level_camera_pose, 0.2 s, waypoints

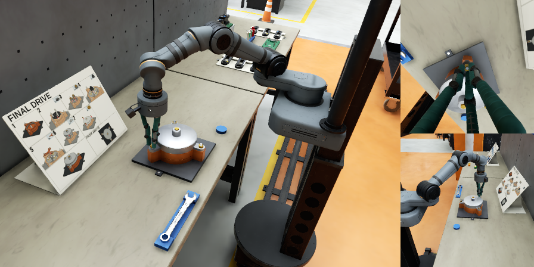R -118 722 929, -1 100 -1, -100 -1 8, 14. Base. Camera 818, 4 58 81, 100 -8 0
R470680482499600499400499508014 B500500500

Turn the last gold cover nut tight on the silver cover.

R470682482500600500417500556014
